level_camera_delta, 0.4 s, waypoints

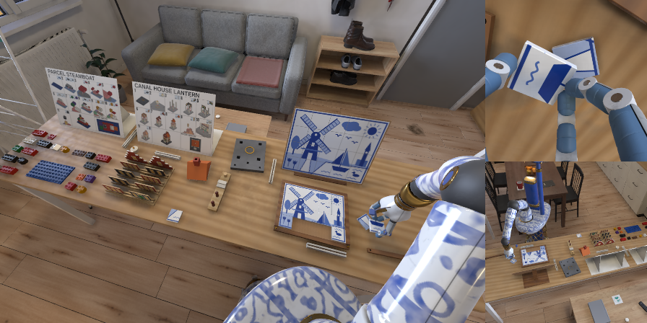R 512 727 263, 1 100 0, 31 0 95, 33, tips 0 -59 148, 7 4 147, -6 4 146. Base. Head 45 54. Camera 789, 0 81 59, 100 0 0

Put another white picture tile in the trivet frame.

R356503468500495501485t500505500i496498498m505497497 B500500500
